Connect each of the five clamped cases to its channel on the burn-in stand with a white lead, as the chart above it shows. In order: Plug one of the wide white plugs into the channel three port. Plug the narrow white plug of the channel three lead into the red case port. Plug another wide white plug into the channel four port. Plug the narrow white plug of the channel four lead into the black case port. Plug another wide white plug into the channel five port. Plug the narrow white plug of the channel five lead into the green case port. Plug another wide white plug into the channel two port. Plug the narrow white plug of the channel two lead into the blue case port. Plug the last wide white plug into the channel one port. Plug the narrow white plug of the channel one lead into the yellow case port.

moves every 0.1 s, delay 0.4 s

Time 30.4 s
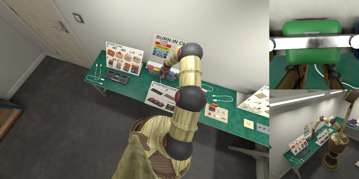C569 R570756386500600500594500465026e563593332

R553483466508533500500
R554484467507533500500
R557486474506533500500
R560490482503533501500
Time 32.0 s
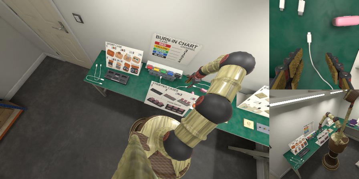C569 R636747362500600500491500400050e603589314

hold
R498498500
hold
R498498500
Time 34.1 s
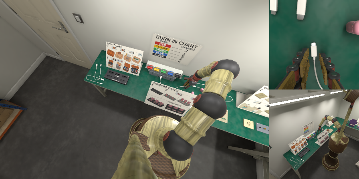C569 R640766366500600500487500401023e608608319

hold
hold
hold
hold
hold
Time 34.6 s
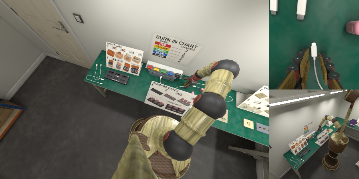C569 R641766366500600500487500401020e608608319

hold
hold
hold
R498486498
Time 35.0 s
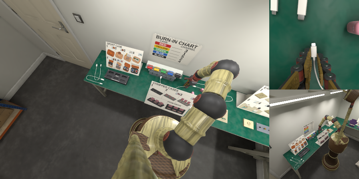C569 R640766366500600500487500401011e608608318

R494472499501499499500
R480462501505496497500
R462463501508492495500
R447467502510488493500
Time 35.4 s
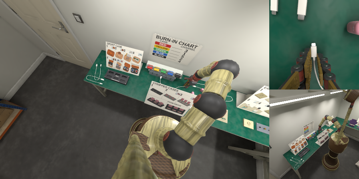C569 R640765365500600500487500401011e607607318

R440470505512486492500
R437474508512485493500
R438476510510483493500
R438477513508481495500
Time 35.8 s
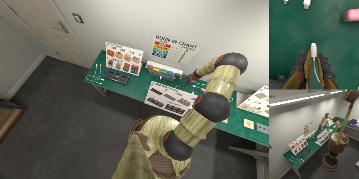C569 R627751366506599511498511401011e597589316

R437479517505480496500
R436481522503479497500
R435484524501477497500
R435486525499476497500
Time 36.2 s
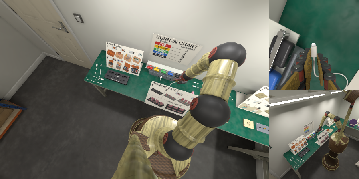C569 R603741370512595527523524406011e581577315

R436487525496475497500
R437488525493475497500
R436489525491474497500
R435492524487473498500
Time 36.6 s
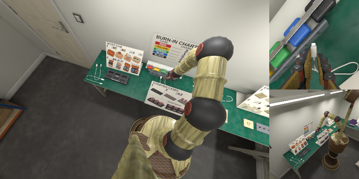C569 R578735379507594532552524418011e565572316

R437493523484473499500
R443495521483475499500
R452500517485479499500
R469511512490486500500
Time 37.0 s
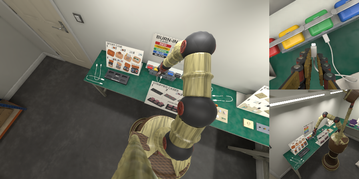C569 R553731388502598522579512439011e550572321

R486520507495493500500
R499519506
R504510508
R504502506501500501500
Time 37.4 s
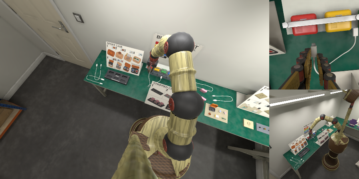C569 R533732395501600501593500463011e540580328

hold
hold
hold
hold
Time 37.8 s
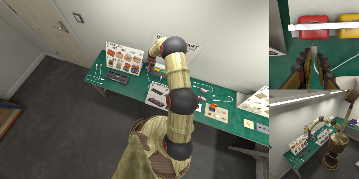C569 R533738398500600500594500465011e539587331

hold
hold
R502498498
R503497498
R502497498
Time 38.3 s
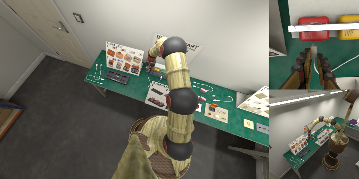C569 R533738398500600500594500465011e540587331

hold
hold
R501499500
R501499502
R502499503
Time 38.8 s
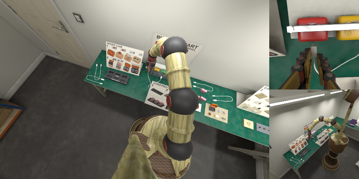C569 R533738398500600500594500465011e540586331

R502499503
R503498503
R503498504
R503497505
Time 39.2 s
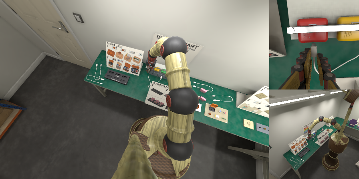C569 R534738399500600500594500465011e540587331

R503497506
R504497507
R504496509
R505496510
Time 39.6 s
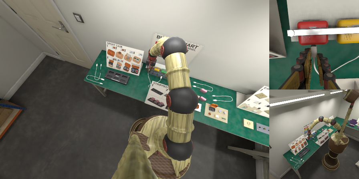C569 R534738401500600499594500465011e541588333

R504495509
hold
R504496508
R503497505
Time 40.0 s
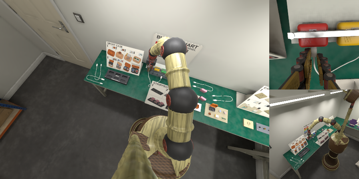C569 R535738402499600498594500466011e541590334

R501498501
R500498499
R500499497
hold
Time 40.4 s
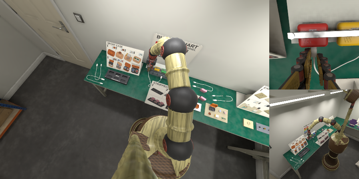C569 R535738402499600499594500466011e542590334

hold
R500498497500500500511
Re498504507
hold
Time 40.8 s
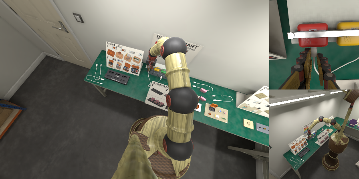C569 R534738401500600500594500466011e540588332

hold
hold
hold
R501496498
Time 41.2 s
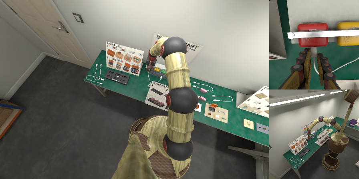C569 R534738400500600500594500466017e540588332

R501486497
R504476494501499500500
R518476489506493500500
R536485484511486499500
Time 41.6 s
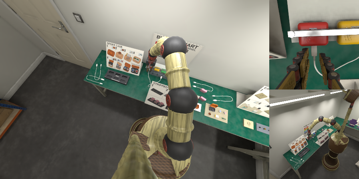C569 R534738400500600500594500466022e540587332

R552493480514480497500
R560495481516477495528
R563497479514476492500
R563496478511476490500
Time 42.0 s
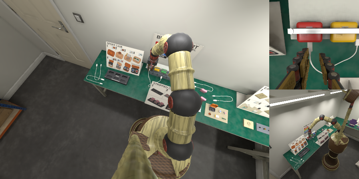C569 R541731397500600508597502475022e545577326

R561494477507475488500
R562493476504475487500
R563493474501475487500
R565494474498475487500
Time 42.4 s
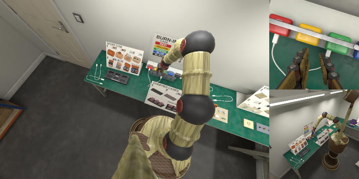C569 R565730390503596528600495507026e558570320

R567495476495476488500
R567497478492477489500
R567501481490478491500
R568504485489479493500
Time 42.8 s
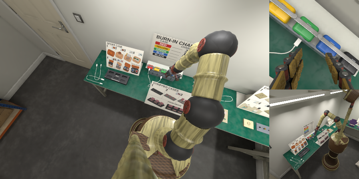C569 R590728380509594533589477540050e572567315

R568508487489481496500
R569509488489482499500
R569511487488482500500
R565512488489483501500
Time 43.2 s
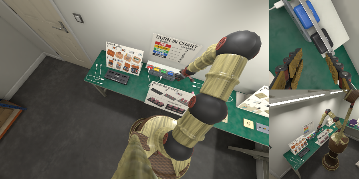C569 R618729372513596524566474570050e587567314

R565512490489483502500
R562513491490484503500
R557517492492485503500
R548521492494487503500
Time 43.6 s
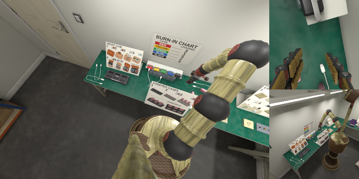C569 R642733369508599513549485586050e603577312

R531523495496491502500
R513520498
R501513499
hold
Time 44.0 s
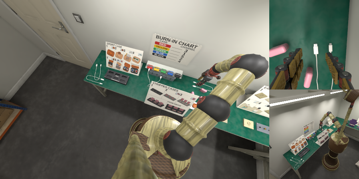C569 R665741365500600502530498596050e617594310

R497498500500500499500
hold
hold
R499512500500501500477
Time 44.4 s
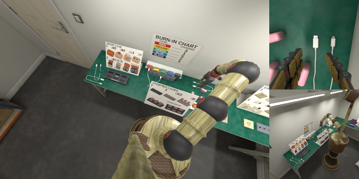C569 R669747365500600500526500597050e620601311

R499525501500502500500
R498533501500503500500
R499529503
R498523501501502499500
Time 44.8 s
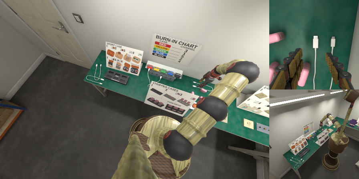C569 R670748366500600500526500596050e620603311

R498517500
R499513499
R499511500
R499507499
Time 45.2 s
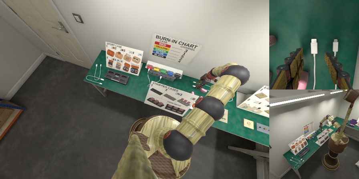C569 R669761366500600500529500596040e621614313

R499502499500500500500
R499502499500500500490
R499502499500500500490
R498502499500500500490
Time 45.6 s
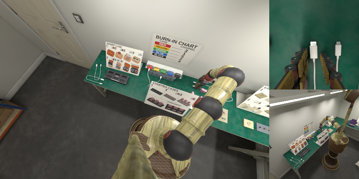C569 R670766367500600500530500595027e622618314

hold
hold
R498502499500500500490
R498502499500500500490
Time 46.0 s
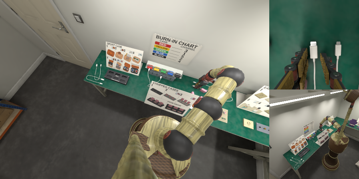C569 R670766367500600500530500595027e622618314

R498502498500500500491
R498502498500500500491
R498502498500500500491
R498502498500500500492
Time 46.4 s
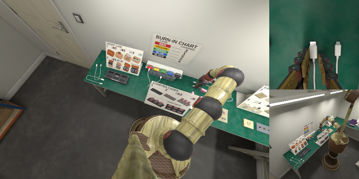C569 R670766367500600500530500595018e622618314

R498502498500500500492
R498502498500500500492
hold
hold
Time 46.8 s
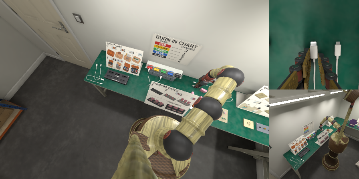C569 R670766367500600500530500595015e622618314

hold
R498488499
R498474499
R498458503501501498500
R494451505502502498500
R489445512504504496500
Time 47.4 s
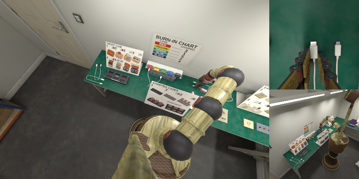C569 R669765366499600500530500595015e622618313

R486442518506506495500
R485439521507507495500
R487438520507507496500
R489437517507507497500
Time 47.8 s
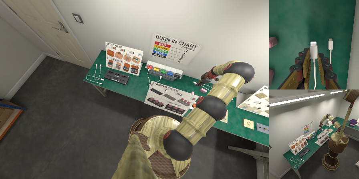C569 R667747369503600504533495594015e617600312

R490437514507507497500
R491436511506507498500
R492436510505507498500
R493436509505507499500
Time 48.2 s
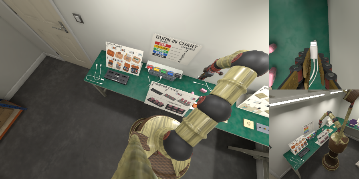C569 R663723377511599513541483590015e609579309

R494435508505507499500
R495435507505507499500
R495435507506507499500
R494437506505506499500
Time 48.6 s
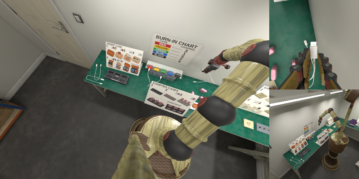C569 R660698382516597520549475583015e600562303

R494440506505506499500
R495449506504505500500
R497462504503504500500
R498479502502502500500
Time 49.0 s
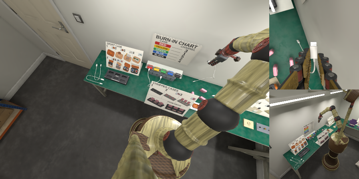C569 R658672385519595526556467576015e592549294

hold
hold
hold
hold
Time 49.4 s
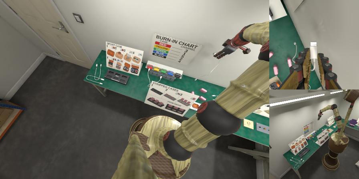C569 R657656387521593529560464571015e588543290

hold
hold
R497498499
R497498499
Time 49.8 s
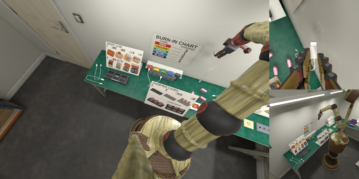C569 R657656387521593530561464571015e587543289

hold
hold
hold
hold
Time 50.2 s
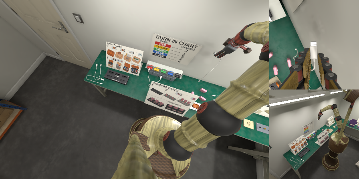C569 R656656387521593530561464571015e587543289

R498498498
R496498493
R492497488499500500500
R488496481498500501500
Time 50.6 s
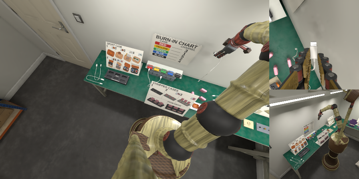C569 R656656387521593530560464571015e587543289

R484495477498500502500
R481498478498501502500
R478501483498502502500
R475508488498502503500
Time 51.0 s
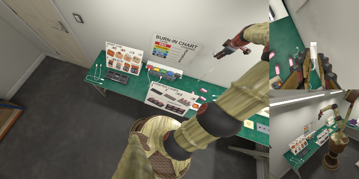C569 R653656381520594528561465571015e585540287

R472516489497502504500
R469526485497503504500
R465535481497503505500
R461542482497505505500
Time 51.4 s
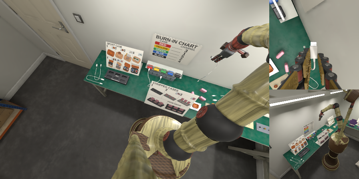C569 R646657376518595526563468571015e581537284

R459546487497507506500
R459549496497509506500
R460550503498511506500
R460550507498513506500
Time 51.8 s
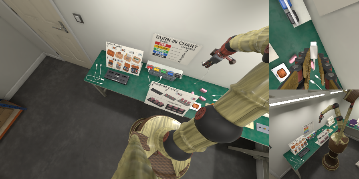C569 R633671369514597521568475569015e579537285

R461548507498515506500
R462545506498519507500
R463542506498522507500
R466537506497527506500
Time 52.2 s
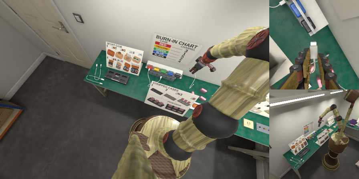C569 R614694370508599515581485556015e579545296

R468534506497530505500
R469531506497532504500
R469532505497532504500
R470535505497532504500
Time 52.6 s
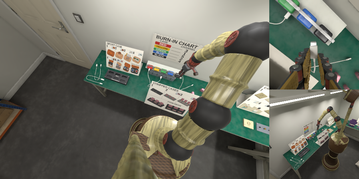C569 R601710372504600509595493531015e576555308

R471540504497530503500
R476547504498522502500
R482553503499513501500
R489551501
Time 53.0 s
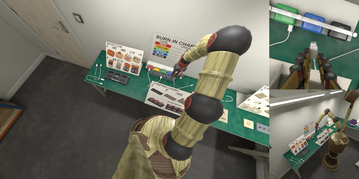C569 R589724375501600502599499487015e572566318

R494543500
R498534500
R500529500501500500500
R502519505
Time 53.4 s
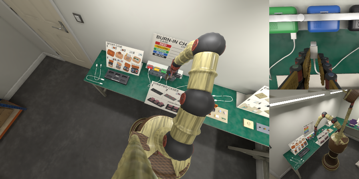C569 R581745376500600499594500466015e570582328

R503510508
R503502507
hold
hold
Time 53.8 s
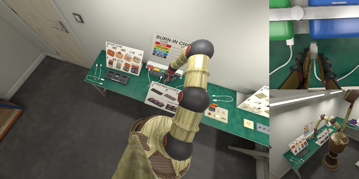C569 R580758377500600499594500466015e571593333

hold
hold
hold
R502499499
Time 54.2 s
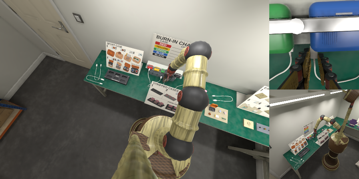C569 R581759379500600500594500466015e571595333

R503498499
R502498499
hold
hold
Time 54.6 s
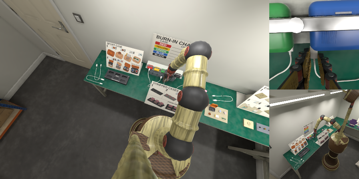C569 R581759379500600500594500466015e571595333

hold
hold
R502498500
R503497502
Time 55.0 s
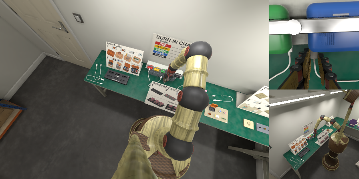C569 R581759379500600500594500466015e571595333

R503497504
R503498504
R502499503
R502498503
